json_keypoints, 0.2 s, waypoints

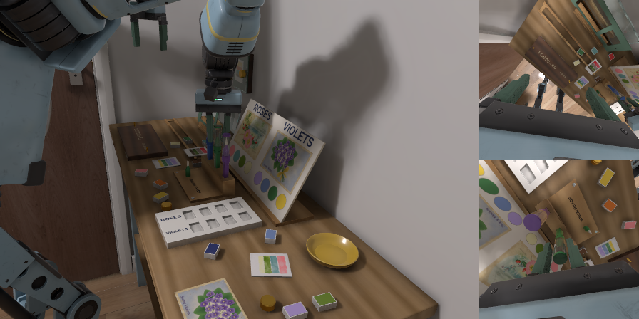R 386 -347 130, 0 0 -100, -62 78 0, 29. L 499 14 321, 0 0 -100, 0 -100 0, 110. Base. Camera -281 -859 443, 76 50 -41, 57 -82 4
{"right": {"points": [386.3, -347.1, 249.6, 401.8, -366.8, 129.6, 370.9, -328.2, 129.5]}, "left": {"points": [498.7, 14.1, 441.2, 498.7, -50.9, 321.2, 498.6, 79.1, 321.2]}, "base": [0.0, 0.0, 0.000]}

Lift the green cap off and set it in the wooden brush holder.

{"right": {"points": [385.9, -347.1, 249.4, 401.4, -366.9, 129.5, 370.6, -328.2, 129.4]}, "left": {"points": [498.5, 14.0, 441.3, 498.5, -51.1, 321.3, 498.4, 78.9, 321.3]}, "base": [-0.2, 0.2, 0.000]}
